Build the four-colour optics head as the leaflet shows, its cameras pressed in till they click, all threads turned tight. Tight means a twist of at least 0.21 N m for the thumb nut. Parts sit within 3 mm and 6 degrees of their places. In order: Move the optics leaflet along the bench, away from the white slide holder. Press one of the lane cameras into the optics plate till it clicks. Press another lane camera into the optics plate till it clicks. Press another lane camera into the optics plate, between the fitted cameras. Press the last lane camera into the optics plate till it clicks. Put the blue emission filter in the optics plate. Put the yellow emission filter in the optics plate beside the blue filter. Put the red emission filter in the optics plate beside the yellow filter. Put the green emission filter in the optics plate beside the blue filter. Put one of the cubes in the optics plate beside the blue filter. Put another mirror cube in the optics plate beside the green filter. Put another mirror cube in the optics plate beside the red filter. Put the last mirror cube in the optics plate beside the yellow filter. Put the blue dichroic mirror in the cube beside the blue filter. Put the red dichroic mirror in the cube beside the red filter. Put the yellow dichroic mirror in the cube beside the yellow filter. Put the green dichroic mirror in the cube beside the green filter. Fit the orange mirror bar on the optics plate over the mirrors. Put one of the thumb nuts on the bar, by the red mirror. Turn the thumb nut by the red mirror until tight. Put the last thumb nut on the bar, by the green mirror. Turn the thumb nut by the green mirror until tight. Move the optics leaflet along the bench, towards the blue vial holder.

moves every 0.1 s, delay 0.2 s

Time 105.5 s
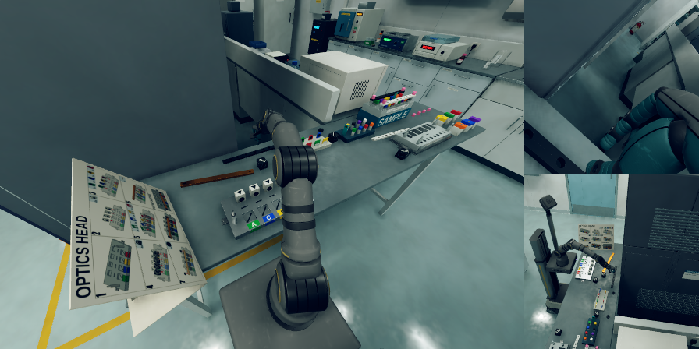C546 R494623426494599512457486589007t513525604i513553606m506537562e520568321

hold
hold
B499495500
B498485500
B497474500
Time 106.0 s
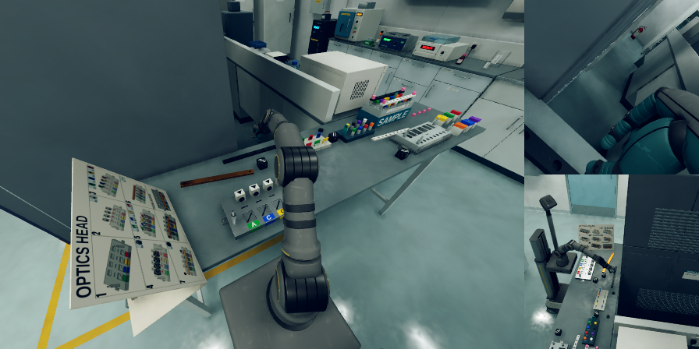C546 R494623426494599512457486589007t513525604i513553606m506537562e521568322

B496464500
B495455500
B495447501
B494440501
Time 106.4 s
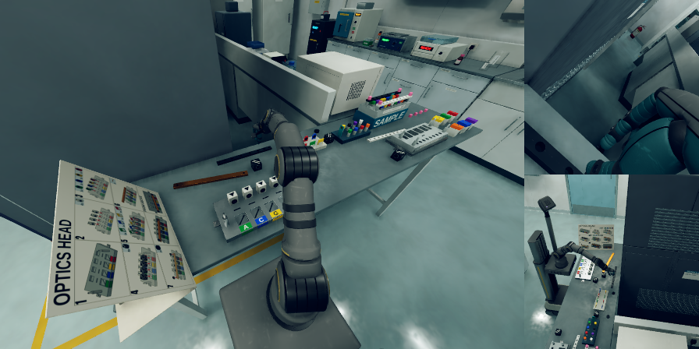C546 R494623426494599512457486589007t513525604i513553606m506537562e523568323

B493435500
B492431500
B492430500
B492430501
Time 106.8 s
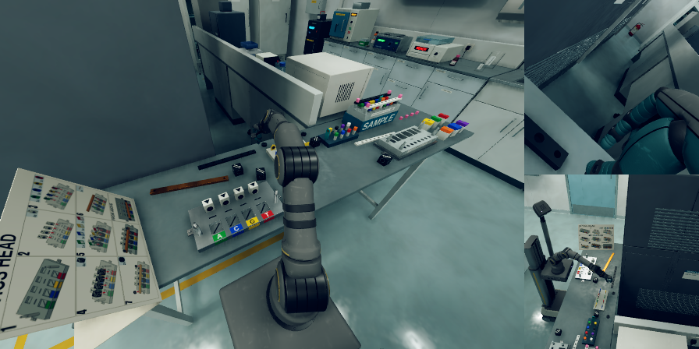C546 R494623426494599512457486589007t513525604i513553606m506537562e524568323

B493432501
B493436500
B494442500
B494449500
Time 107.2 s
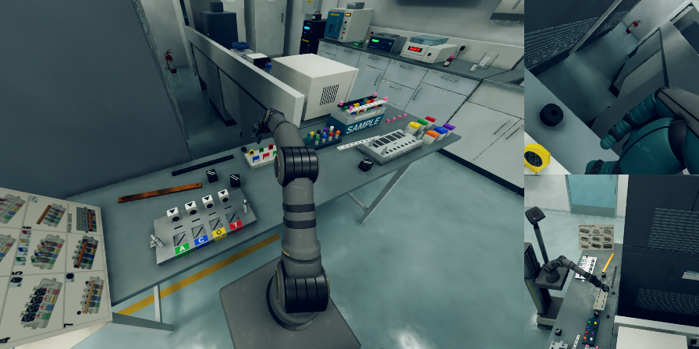C546 R494623426493599512457486589007t513525604i513553606m506537562e523568323

B495457500
B496467500
B498477500
B499488500
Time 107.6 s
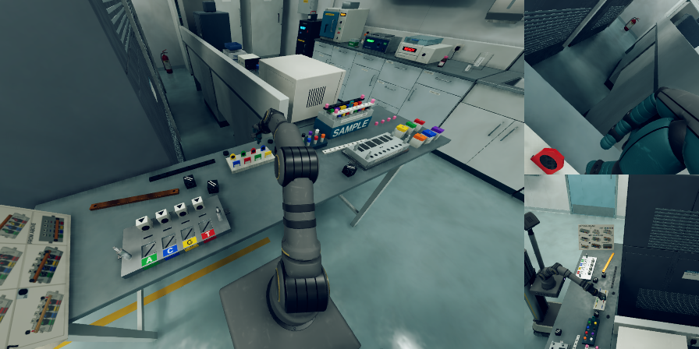C546 R493623426493599512457486589007t513525604i513553606m506537562e521568322

hold
hold
hold
hold
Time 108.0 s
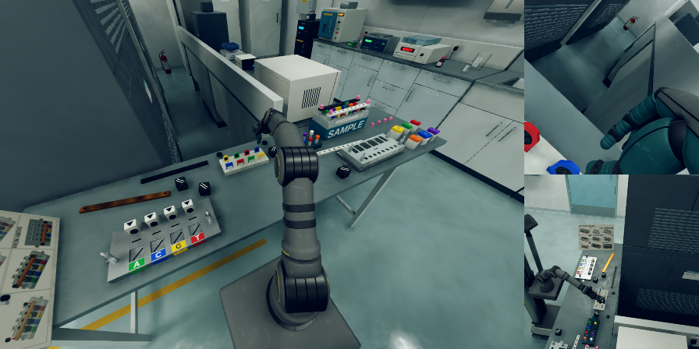C546 R494623426493599512457486589007t513525604i513553606m506537562e520568321

R500501500
R500507500
R500514500500499500500
R501520501
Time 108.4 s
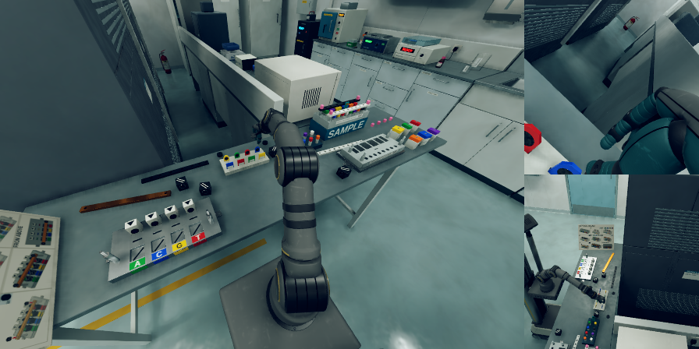C546 R494624426494599512457486589007t513525604i513553606m506537562e520568322

R501521501t500503500i501496500m499500500
R500520500t500505500i501494500
R500518500i501493500
R500512500t500505500i501493500
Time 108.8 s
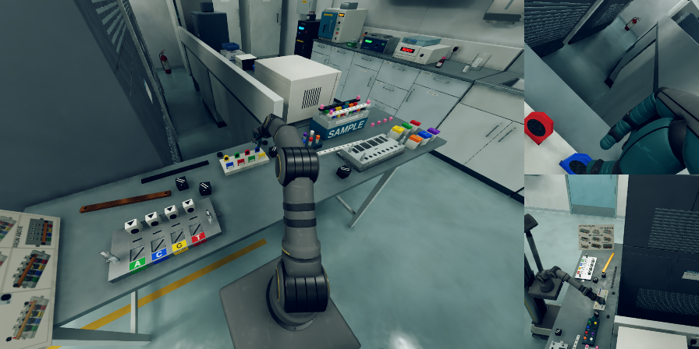C546 R494631426494599512456486589004t513527604i513550606m505537562e521570323

R500506500t500504500i501494499
Rt500504500
Rt500501500i500497499
Rt500505498i500494498m500500499
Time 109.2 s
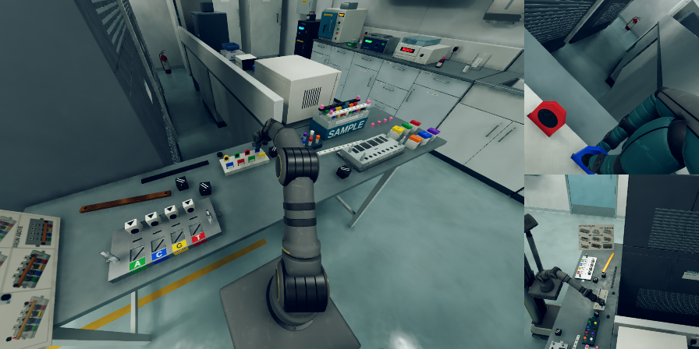C546 R494634426493599512456486589000t513531605i514544606m505537562e521570324

Rt501507497i501492497m500500497
R500494500
R500484500m500500497
R499471498m500500497
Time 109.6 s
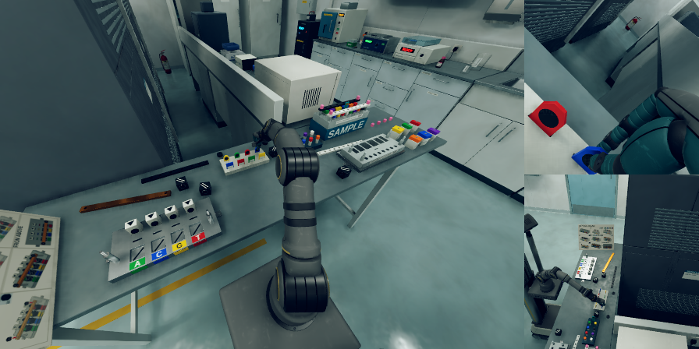C546 R494634426493599512456486589000t513531604i514543605m505537560e521570323

R497460493i501493498
R491457481
R485460466m501500497
R478468452
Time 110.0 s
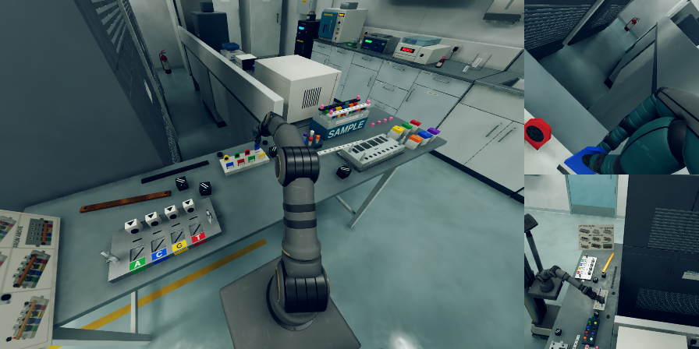C546 R493623424493599512456486589000t513531604i514544606m505537557e520566320

R474478443
R472487438499501499500
R471493436
R470497436
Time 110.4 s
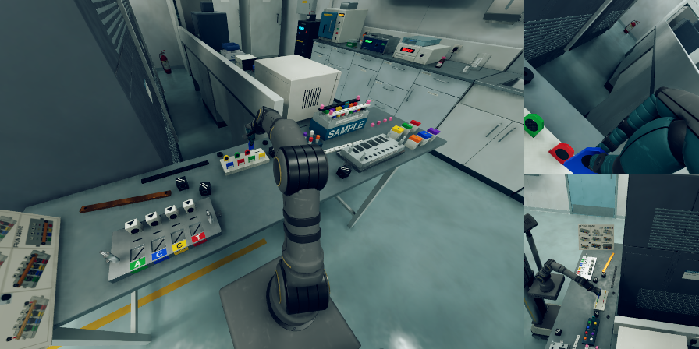C546 R484614404494599513457486589000t513531604i514543605m506537555e519555304

R469499437
R467500438
R466500439
R464500440499501500500
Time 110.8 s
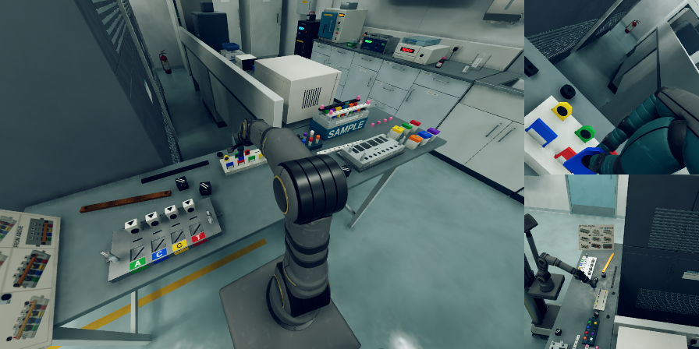C546 R474613383494599513457486589000t513531604i514543605m506537555e519549287

R462500442
R459500443
R457500445
R455500446
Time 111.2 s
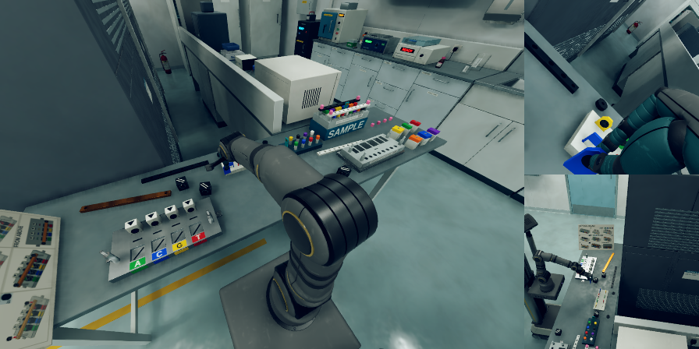C546 R463613366494599512458486590000t513531604i514543605m506537555e522548276

R454500448499501500500
R452500450
R450500452
R449501453499500500500
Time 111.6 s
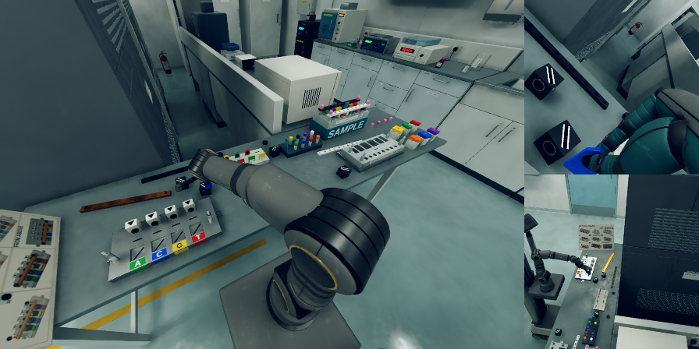C546 R448613348495599512458487590000t513531604i514543605m506537555e522548271

R448502454
R447504454499500500500
R448507455
R450514458499501500500
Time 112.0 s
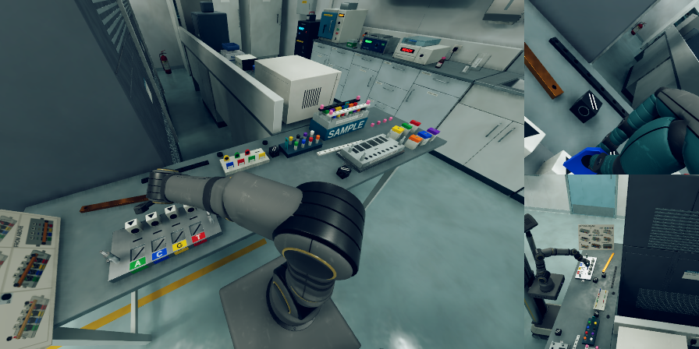C546 R431614332496599512458488590000t513531604i514543605m506537555e517548276

R455524462
R465531470
R478533481
R490527491
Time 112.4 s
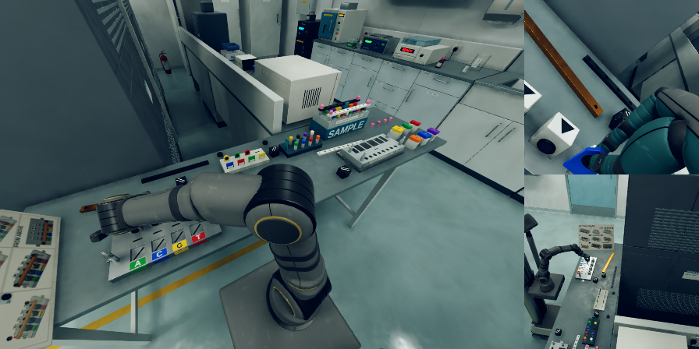C546 R416620318496599511459489591000t513531604i514543605m506537555e505552286

R497517497
hold
hold
hold
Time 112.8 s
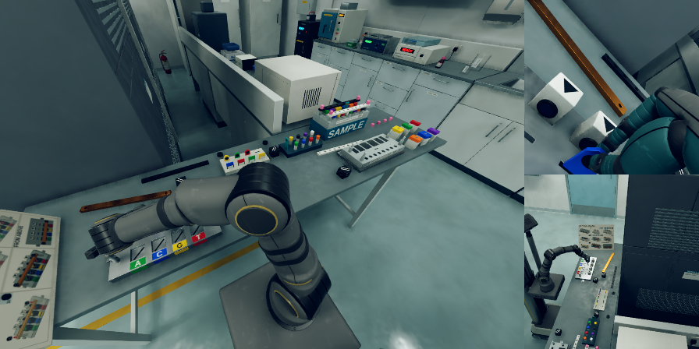C546 R413628316496599511459488591000t513531604i514543605m506537555e501554289

hold
hold
hold
R501499502
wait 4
R501500502502501502500
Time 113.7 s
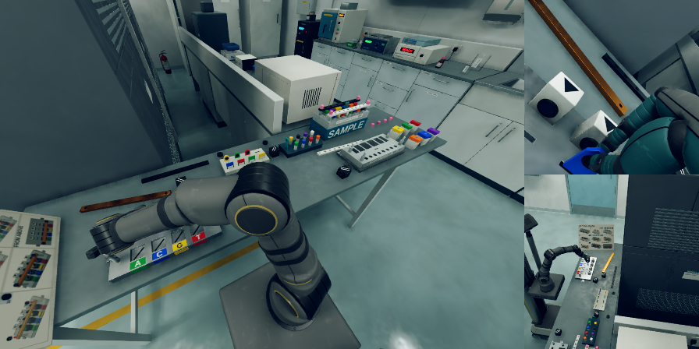C546 R413627316496599511459488591000t513531604i514543605m506537555e501554289

R501501502503501504500
R501502501503501504500
R501502501
R501503501
R501504501
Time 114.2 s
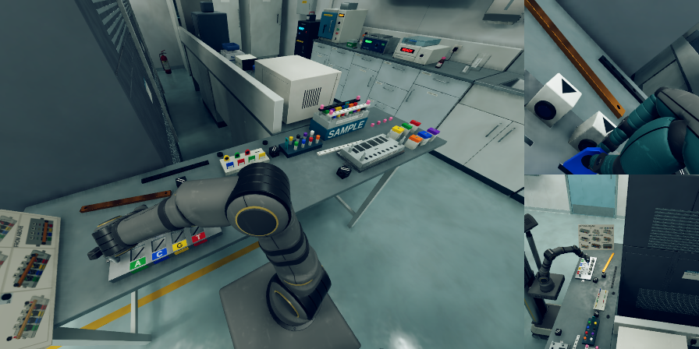C546 R413628316492599514461484591000t513531604i514543605m506537555e501553288

R501504501
R501504501
R501505501
R501506501
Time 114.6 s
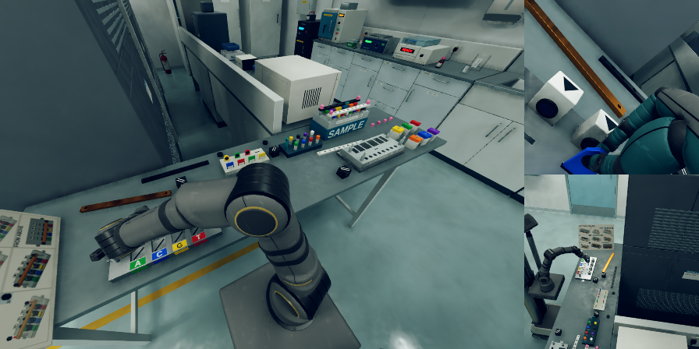C546 R413629316492599514461484591000t513531604i514543605m506537555e501554288

R501506501
R501506501
R500506500
R500506500
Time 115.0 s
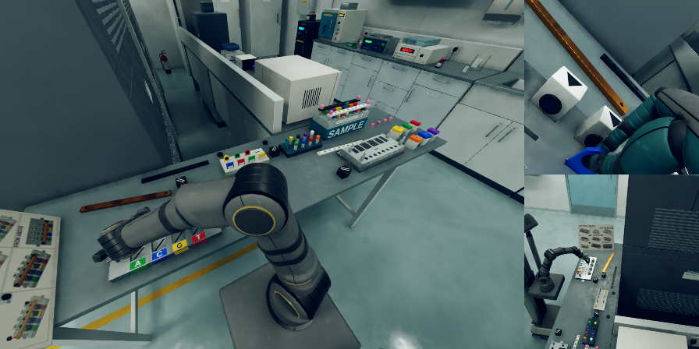C546 R413631316492599514461484591000t513531604i514543605m506537555e500554289

hold
hold
R501500501
hold
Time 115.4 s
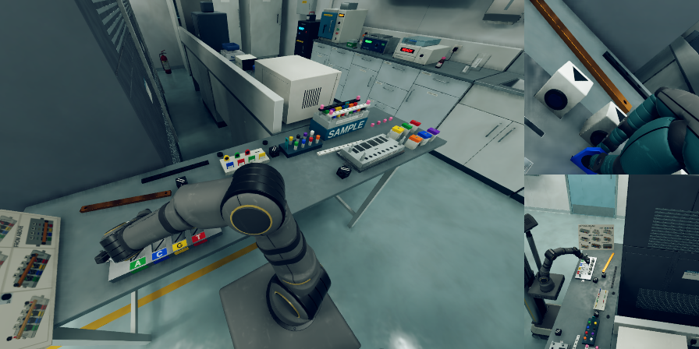C546 R413633316492599514461484591000t513531604i514543605m506537555e499554289

hold
R501499501t500504499i500497499
Rt499500500i500501500
Rt500499500
R500499501t500498500i500501500
Rt501498500i500502500
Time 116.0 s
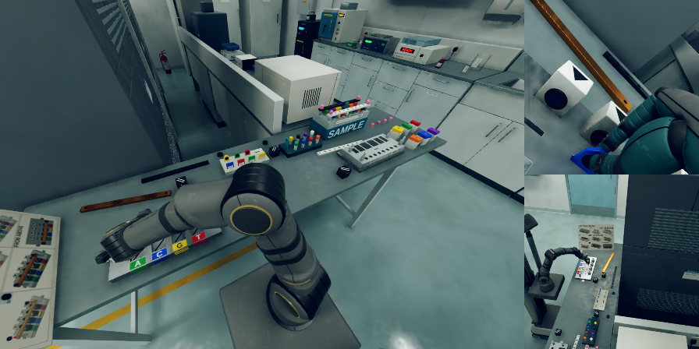C546 R413633316492599514461484591000t512530604i514545606m506537555e499554289

Rt501497500i500503500
Rt500495500i499508500m500500503
Rt500497500i499507500m500500505
Rt500499500i499505500m500500503
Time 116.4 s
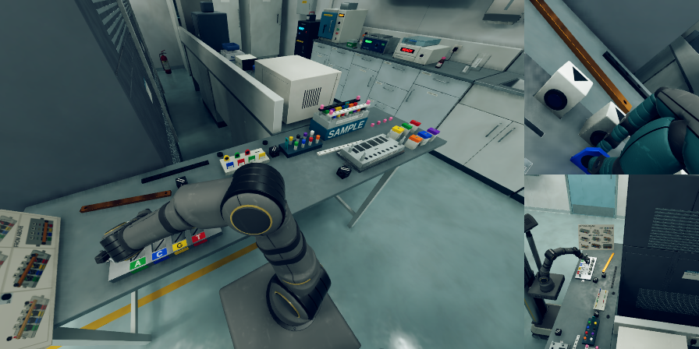C546 R413633316492599514461484591002t513527604i514547606m506537555e499554289

R501494501t500501500m499500502
R501485501m499500502
R504477506
R509473516m500500502
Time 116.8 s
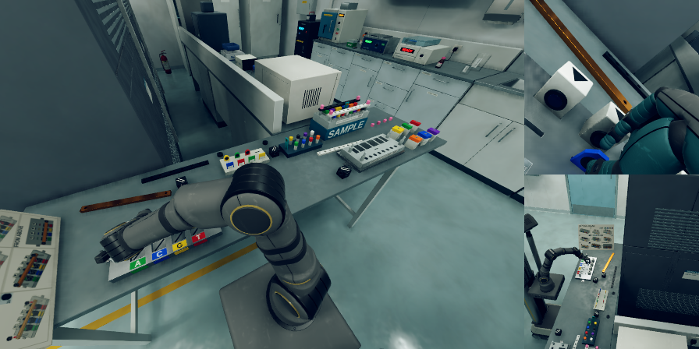C546 R413632316492599514461484591006t513526604i513552606m505537559e500554289

R516476531m500500502
R523481545500499499500
R528487555t500499500i500501500
R531492561m500500501
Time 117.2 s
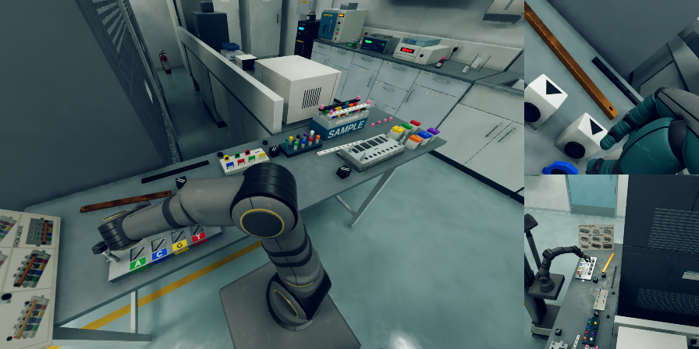C546 R416624322492599514461484591005t513526604i513552606m505537561e506552286

R532495563
R532497563
R532498563500499500500
R532499563
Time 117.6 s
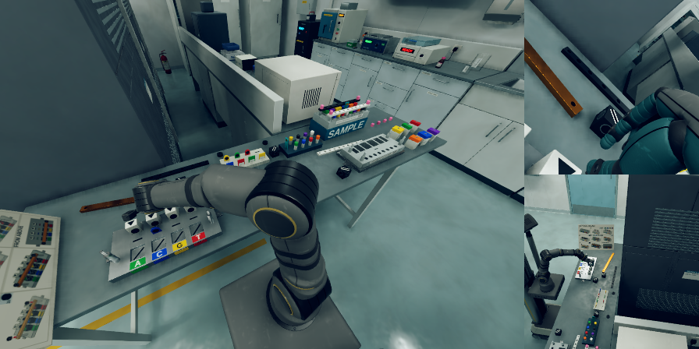C546 R425621342493599514460485590007t513525604i513553606m505537562e510550287

R532499563
R532499563
R532499563500499499500
R532500563
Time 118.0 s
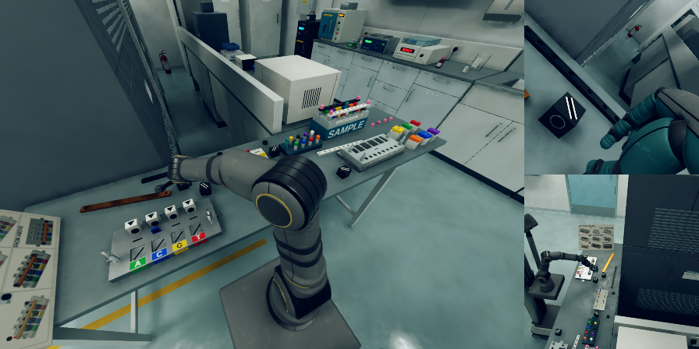C546 R437621365493599513459485590007t513525604i513553606m505537562e512551292

R532500563e510512535
R532500563
R532500562
R531500561500499500500
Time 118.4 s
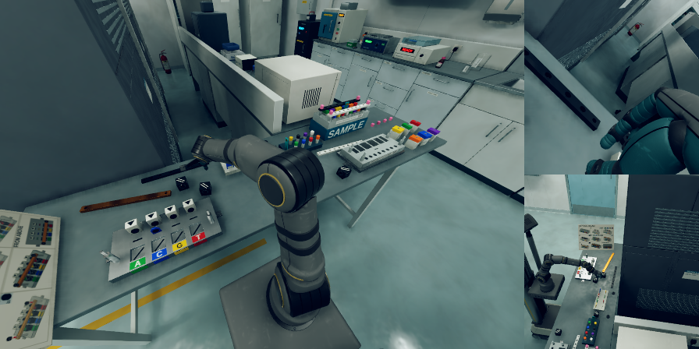C546 R447621386494599513458486590007t513525604i513553606m505537562e515555303

R529502555
R524504545
R517504531
R509502517
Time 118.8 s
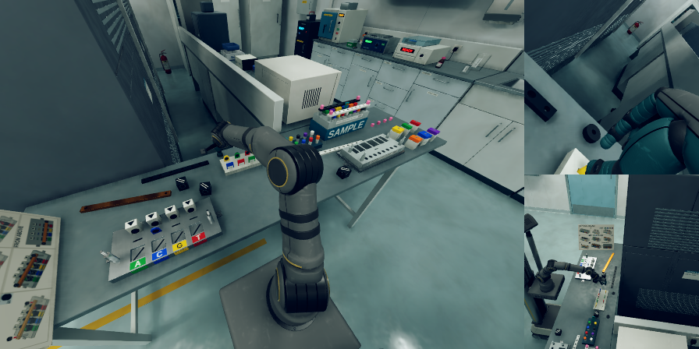C546 R455622403494599512457486589007t513525604i513553606m505537562e518563315

hold
hold
hold
hold
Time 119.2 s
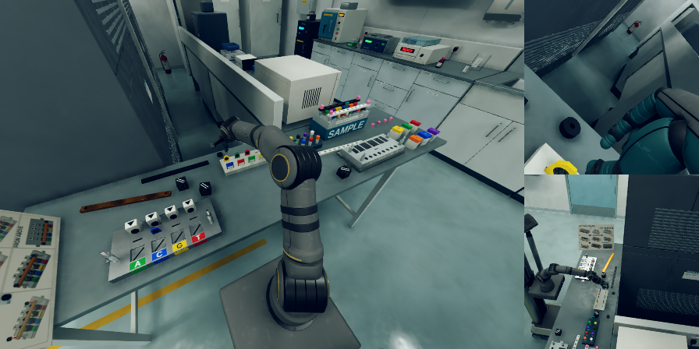C546 R458623409494599513457486589007t513525604i513553606m505537562e519565318

hold
R500500500
R500500499
R499500499
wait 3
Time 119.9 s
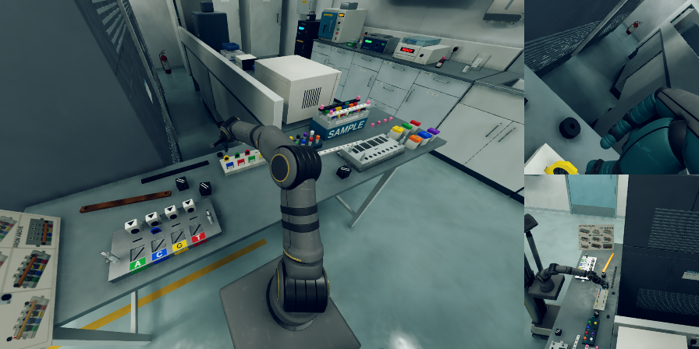C546 R458623409494599513457486589007t513525604i513553606m505537562e519565318

R500508500
R499516500500499500500
R499523500
R499524500t500503500i500496500
R500522500t500505500i501494500
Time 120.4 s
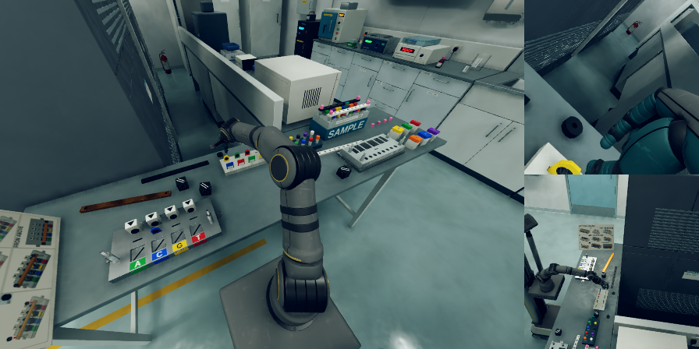C546 R458626409494599513457486589007t513525604i513553606m505537562e518565318

R501519501i501494500
R500513500t500504500i501493500
Rt500504500i501494499
Rt500504500
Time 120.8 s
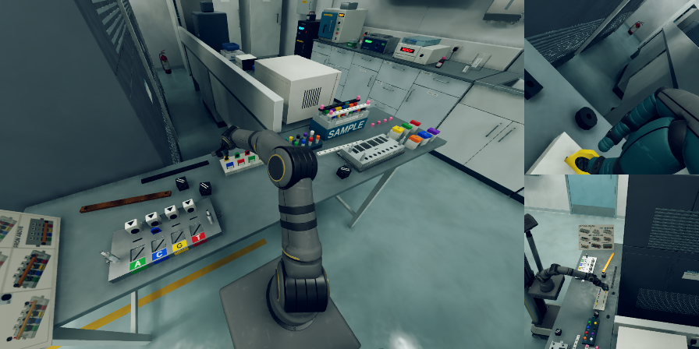C546 R457633409494599513456486589000t513529604i514548606m505537562e517567320

Rt500501500
Rt500504498i500495498m500500499
Rt501506497i501492497m500500497
R501494500
